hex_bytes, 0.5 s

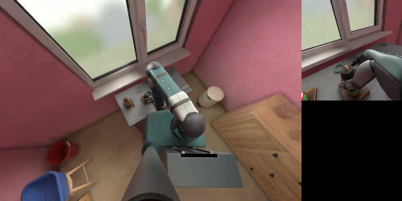R -43 920 409, -73 63 25, 33 0 95, 38, tips 16 9 124, 15 80 125, 6 44 71. Camera 1023, 0 93 36, 100 0 0

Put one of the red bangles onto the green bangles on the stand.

68180193C800800800A0D7FC7F4800800800800800800800
